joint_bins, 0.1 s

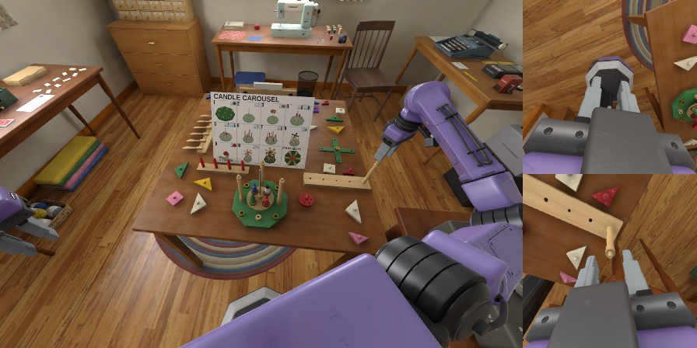R joints 149 106 48 95 -52 -135 36, 374 -599 949, 0 0 -100, 12 -99 0, 38. L joints 131 78 69 120 61 128 -154, 402 329 1050, 0 0 -100, 50 -87 0, 27. Torso joints 716. Base. Camera 119 -29 1424, 56 -24 -79, -39 -92 0

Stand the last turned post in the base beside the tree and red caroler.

129 130 125 128 123 132 125 103 128 128 128 128 128 128 128 73 128 128 128 128
